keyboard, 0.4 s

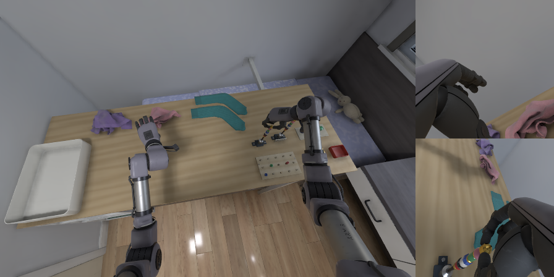R 313 678 383, 1 100 -1, -93 1 37, 3, tips 15 33 107, 22 57 109, 5 44 71, -11 40 62, -27 38 56. L -262 655 356, -30 82 49, 31 57 -76, 96, tips 15 12 123, 26 -105 124, 5 -106 125, -16 -106 122, -40 -102 103. Base. Camera 1673, 0 90 43, 100 0 0

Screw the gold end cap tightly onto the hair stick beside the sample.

R> d2 s1 e44 x3 thumb 0 5 -1 index -1 -5 -3 middle 0 0 -4 ring 0 1 -3 little 0 1 -3
